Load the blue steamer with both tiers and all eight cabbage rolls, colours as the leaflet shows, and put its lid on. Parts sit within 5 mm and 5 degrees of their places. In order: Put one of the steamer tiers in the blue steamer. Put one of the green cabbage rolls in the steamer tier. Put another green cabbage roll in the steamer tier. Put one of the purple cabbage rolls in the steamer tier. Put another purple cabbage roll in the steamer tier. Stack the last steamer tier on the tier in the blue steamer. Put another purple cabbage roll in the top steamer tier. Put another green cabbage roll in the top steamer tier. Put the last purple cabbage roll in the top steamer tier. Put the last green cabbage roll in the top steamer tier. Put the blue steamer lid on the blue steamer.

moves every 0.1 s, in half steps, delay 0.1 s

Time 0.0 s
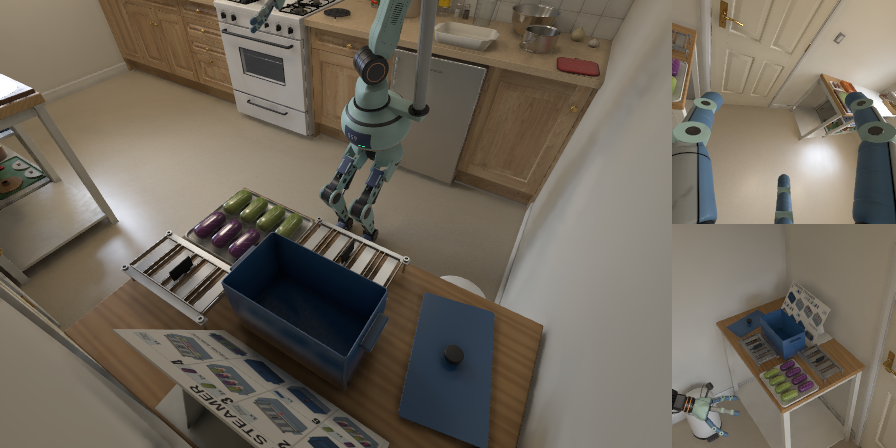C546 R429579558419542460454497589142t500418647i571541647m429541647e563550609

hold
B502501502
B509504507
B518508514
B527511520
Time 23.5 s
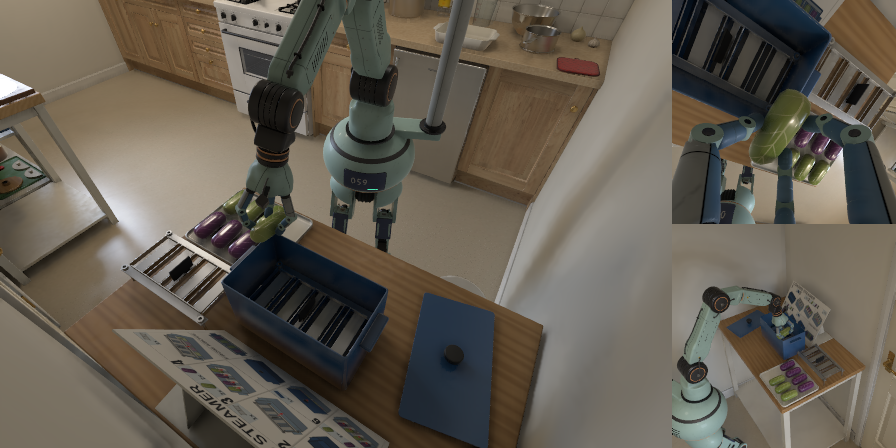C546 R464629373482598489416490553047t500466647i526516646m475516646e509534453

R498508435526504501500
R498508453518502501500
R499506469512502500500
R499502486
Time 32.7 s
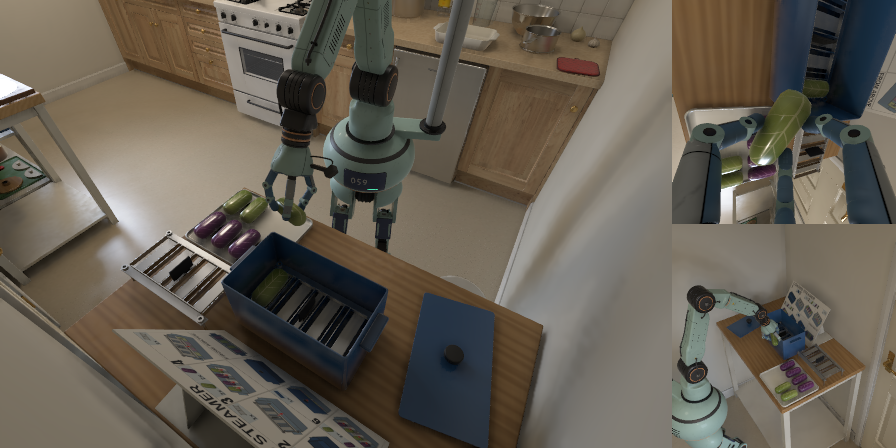C546 R475631387483592465424466444046t500467647i525516645m476516646e517523472

R530494449505438519500
R530494449507438520500
R530494449507440520500
R530496447505440519500
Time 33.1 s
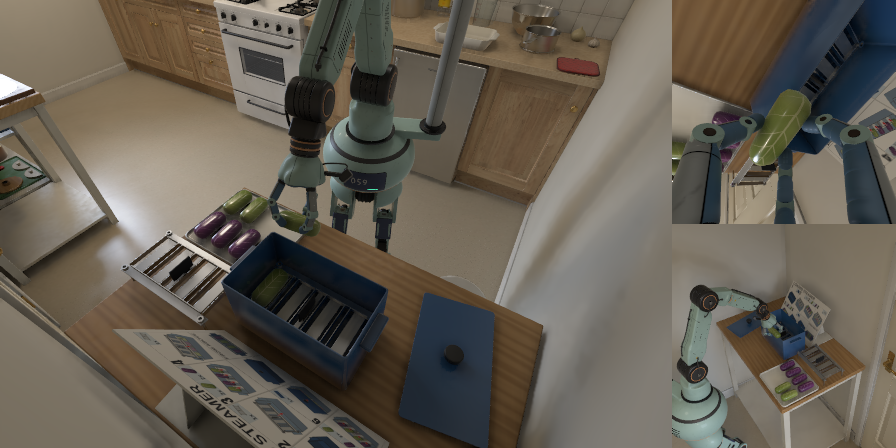C546 R481629375486592463463460416046t500467647i525516645m476516646e517526466

R530496447506440521500
R530496445507440520500
R533498443509438516500
R531500441512438514500
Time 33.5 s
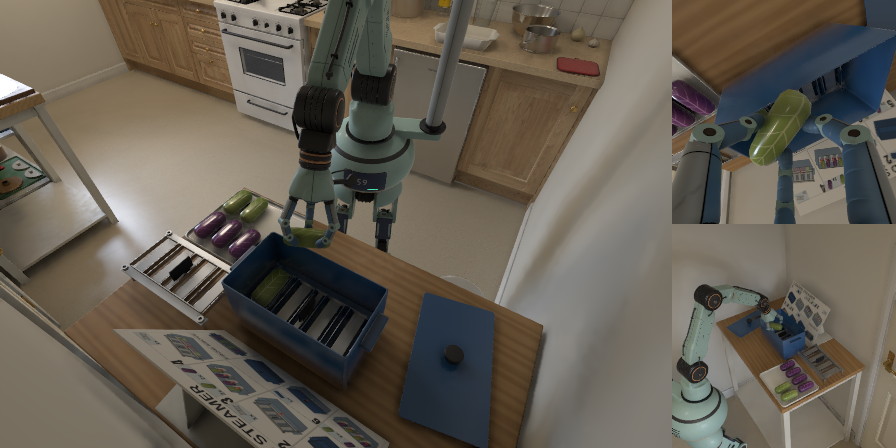C546 R488628363489592462509463408046t500467647i525516645m476516646e517529459

R532500439512438510500
R534502437515440505500
R537504433518440499500
R537504430517440495500
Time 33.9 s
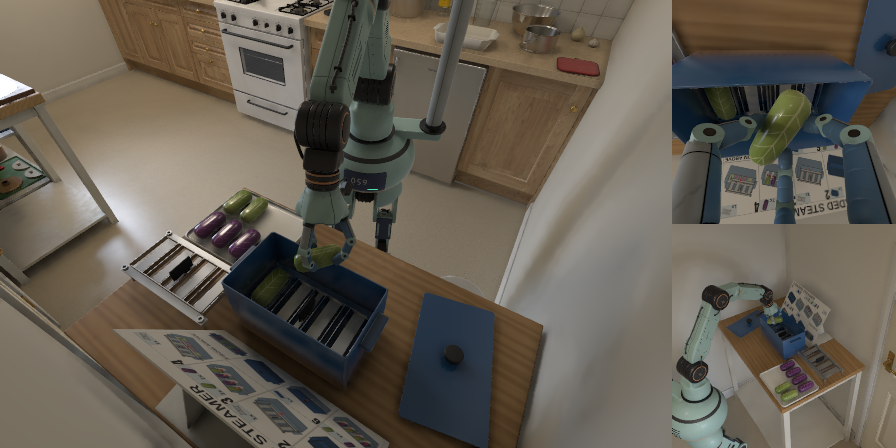C546 R495628350498595469553475419046t500467647i525516645m476516646e516537447

R536506427516446493500
R533508431514456488500
R528510448512474488500
R519510465508488491500
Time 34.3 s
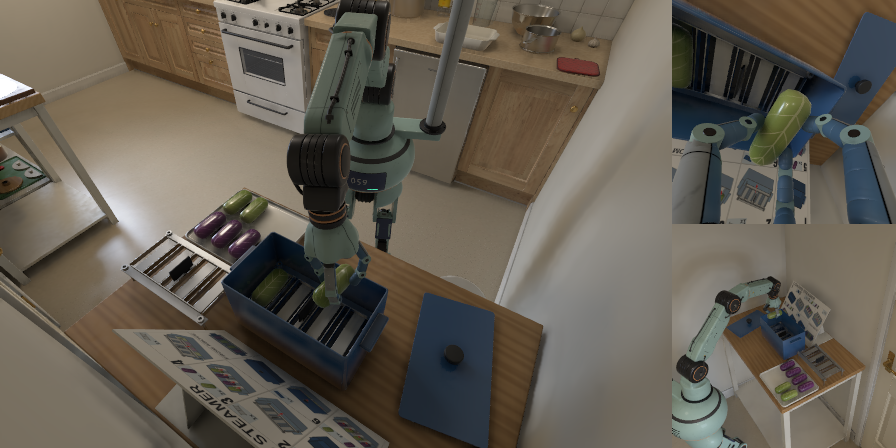C546 R503630336513598484580480443046t500467647i525516645m476516646e514556429

R510504481503496496500
hold
hold
hold
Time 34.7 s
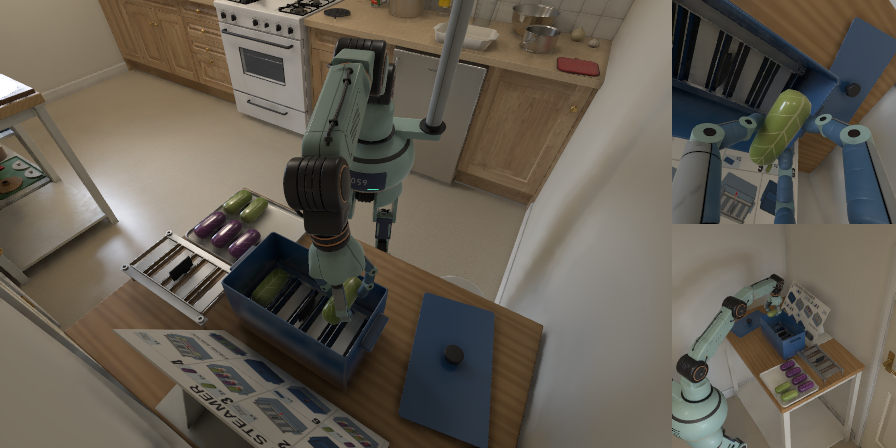C546 R506631331517598489582480447046t500467647i525516645m476516646e513567422

R500518500498500498500
R502542500
R502568500
R504584501
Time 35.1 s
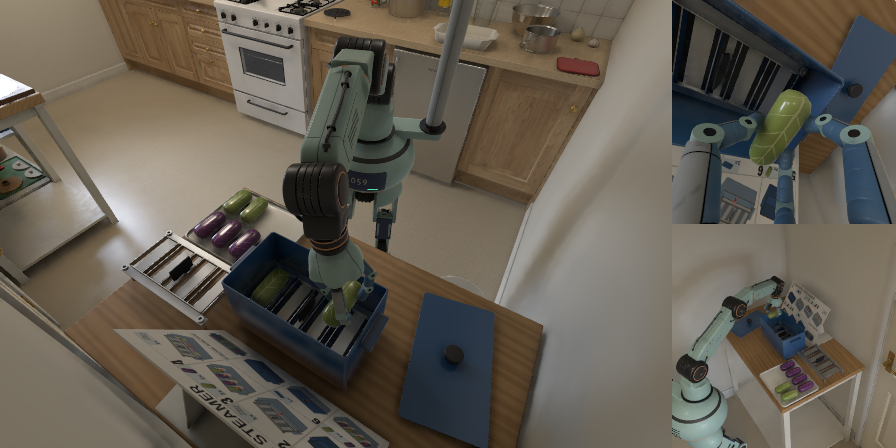C546 R506636331518598489582478447046t500467647i525516645m476516646e513567422

R507586497
R509574496
R509556496
R507540497
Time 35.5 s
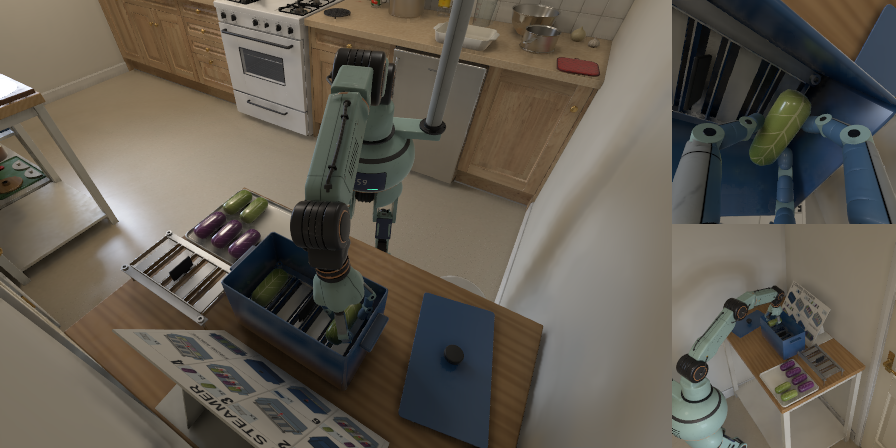C546 R507653330519598489582478447046t500467647i525516645m476516646e513572420

R502528498
R500520500
R500510500t500503499i501498500m499498500
Rt500497500i506501501m494501501
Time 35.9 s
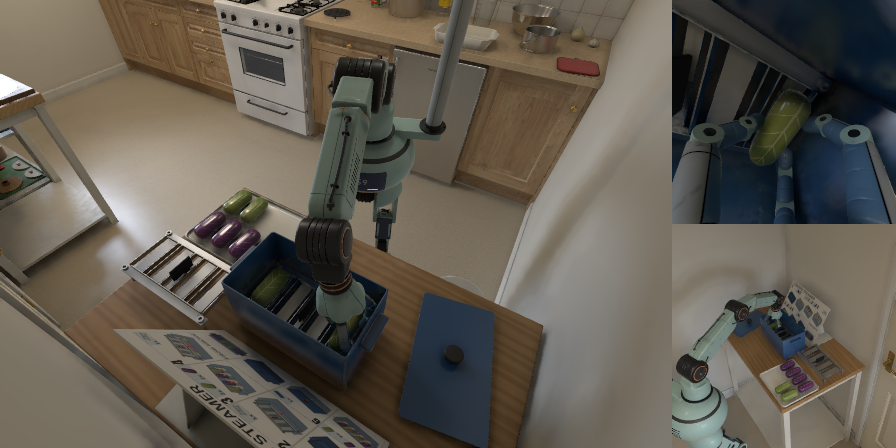C546 R508660330519598489582478447046t500467647i525516645m476516646e513575419

Rt500494500i509503501m490503501
Rt500493500i509504501m490504501
hold
Rt500498500i503502500m497501500
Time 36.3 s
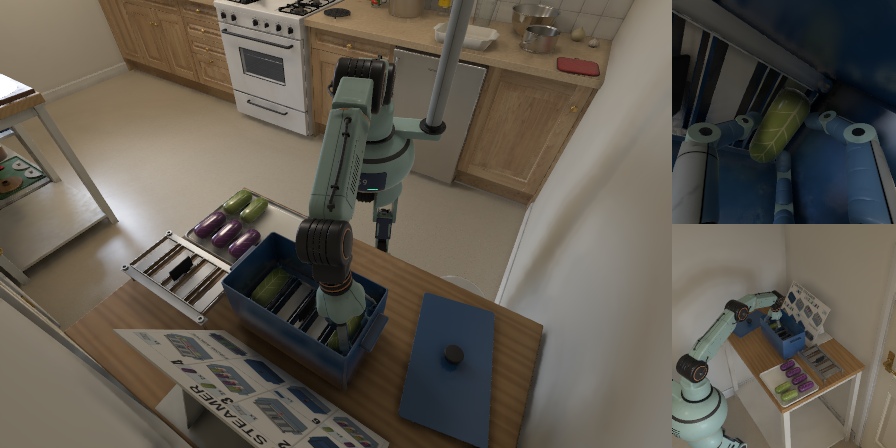C546 R508661330518598488582478447059t500462647i532519646m468519647e513575418

Ri501500500
hold
hold
R498480502
R495458503t500499500i501501500m499501500
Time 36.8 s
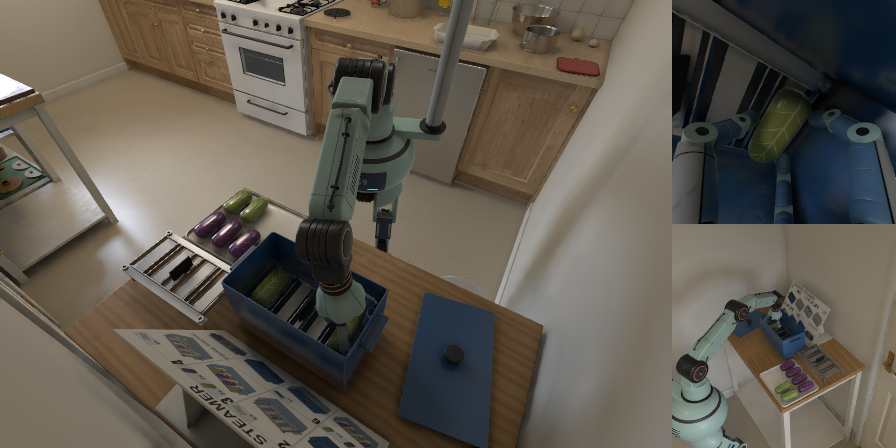C546 R508661330518598488582478447064t500460647i535520647m465520647e513575418

R493432505
R489414506
R484400511498500502500t500499500
R478400520493500505500
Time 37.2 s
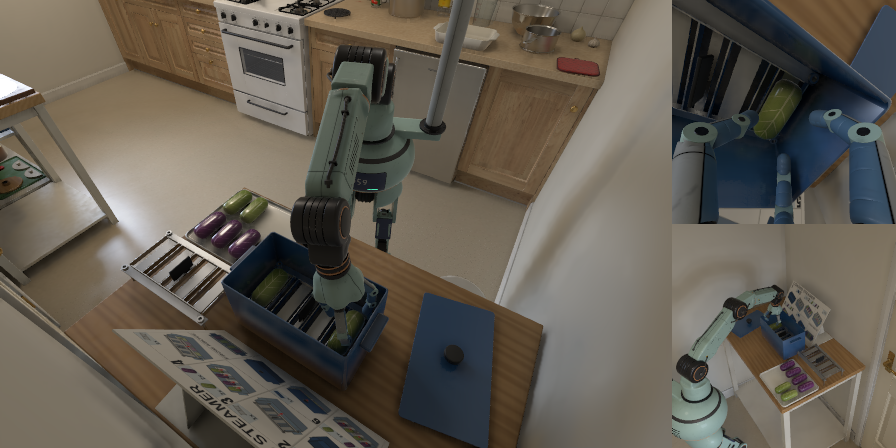C546 R507647331518598488582478447066t500459647i535521647m465520647e513569421

R462426542483502513500
R446458563476504522500
R435478578473506526500
R430490583475506526500
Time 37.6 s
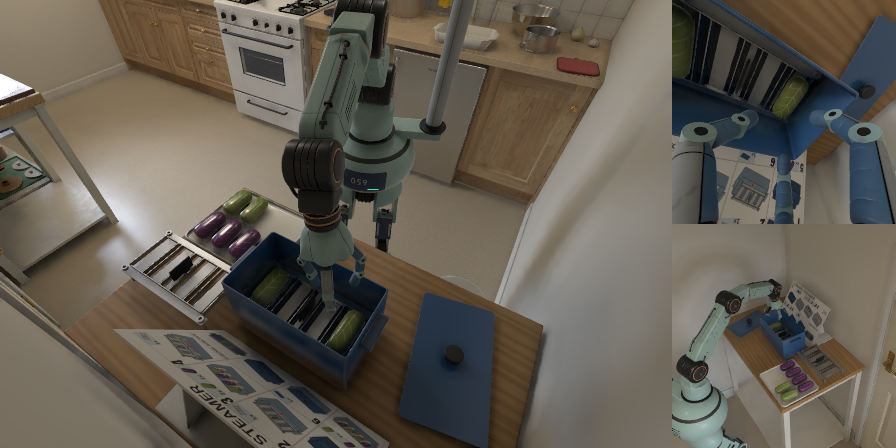C546 R499632339509597477583480448066t500459647i536521647m464520647e513549435

R430498583479504525500
R426500582486504522500
R424498582493504517500
R424498582500504512500
